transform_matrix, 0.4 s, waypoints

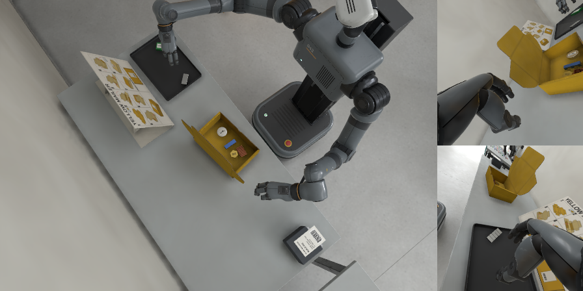R 517 -496 113, 0 0 -100, 51 86 0, 70, tips 17 3 124, 27 90 125, 6 90 124, -13 41 67. L 576 270 194, 35 -9 -93, -68 66 -32, 40, tips 17 -19 123, 26 -75 125, 6 -75 125, -13 -40 67. Base. Camera 792 248 1511, -13 -18 -97, -81 58 0
right matrix: -0.858 0.514 0.002 0.517 0.514 0.858 -0.001 -0.496 -0.002 0.000 -1.000 0.113; gripper: 0.070; thumb: 0.017 0.003 0.124; index: 0.027 0.090 0.125; middle: 0.006 0.090 0.124; ring: -0.013 0.041 0.067
left matrix: -0.647 -0.678 0.351 0.576 -0.743 0.663 -0.088 0.270 -0.173 -0.317 -0.932 0.194; gripper: 0.040; thumb: 0.017 -0.019 0.123; index: 0.026 -0.075 0.125; middle: 0.006 -0.075 0.125; ring: -0.013 -0.040 0.067
base: 0.000 0.000 0.000

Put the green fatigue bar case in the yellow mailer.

right matrix: -0.760 0.650 0.007 0.509 0.650 0.760 -0.008 -0.636 -0.011 -0.001 -1.000 0.087; thumb: 0.016 0.004 0.124
left matrix: -0.646 -0.678 0.350 0.576 -0.743 0.663 -0.088 0.270 -0.173 -0.317 -0.933 0.194; thumb: 0.017 -0.018 0.124; middle: 0.006 -0.075 0.124
